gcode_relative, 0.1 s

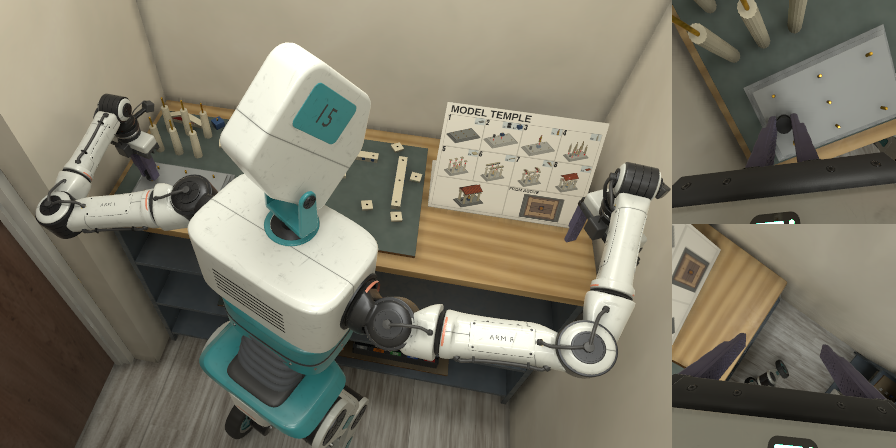R 441 -492 1119, 7 -6 -100, -64 -76 0, 128. L 176 619 926, 10 2 -99, 16 -99 0, 24. Base. Camera -369 -391 2030, 51 34 -79, 57 -82 2

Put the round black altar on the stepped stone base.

T2 G91 G1 X-0.1 Y0.0 Z-2.1 A0.0 B0.0 C0.0 S13.8
